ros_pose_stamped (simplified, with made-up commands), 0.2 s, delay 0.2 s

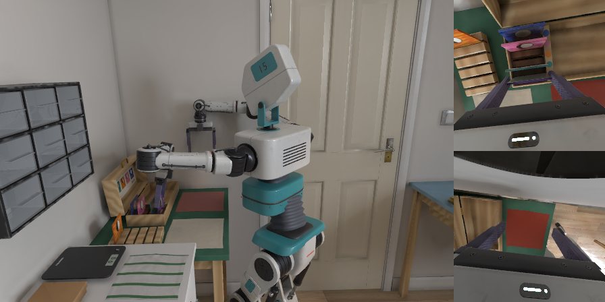R 567 -31 261, 0 0 -100, -72 -69 0, 128. L 476 323 105, 14 15 -98, 71 -70 0, 108. Base. Camera -696 998 700, 69 -67 -27, -70 -71 -3
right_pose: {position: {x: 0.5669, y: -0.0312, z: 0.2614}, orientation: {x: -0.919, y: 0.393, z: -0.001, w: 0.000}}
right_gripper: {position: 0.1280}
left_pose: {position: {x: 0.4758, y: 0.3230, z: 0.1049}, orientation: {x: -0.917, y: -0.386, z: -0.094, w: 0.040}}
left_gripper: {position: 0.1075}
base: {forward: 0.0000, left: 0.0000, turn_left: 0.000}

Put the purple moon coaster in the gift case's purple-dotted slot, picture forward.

right_pose: {position: {x: 0.5668, y: -0.0313, z: 0.2614}, orientation: {x: -0.919, y: 0.393, z: -0.001, w: 0.000}}
left_pose: {position: {x: 0.4756, y: 0.3222, z: 0.0958}, orientation: {x: -0.917, y: -0.386, z: -0.094, w: 0.040}}
left_gripper: {position: 0.1015}
